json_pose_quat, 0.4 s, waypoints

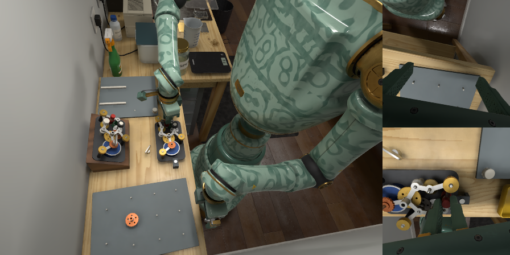R 357 -54 74, 1 1 -100, 15 -99 0, 15. L 298 278 92, 0 1 -100, 9 100 1, 110. Base. Camera 449 394 731, -22 -50 -84, -97 23 12
{"right": {"position": [0.357, -0.054, 0.074], "rotation": [0.003, -0.997, -0.077, -0.005], "gripper": 0.015}, "left": {"position": [0.298, 0.278, 0.092], "rotation": [0.002, 0.046, 0.999, 0.004], "gripper": 0.110}, "base": [0.000, 0.000, 0.000]}

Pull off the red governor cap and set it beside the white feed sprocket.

{"right": {"position": [0.357, -0.054, 0.086], "rotation": [0.003, -0.997, -0.077, -0.004], "gripper": 0.007}}
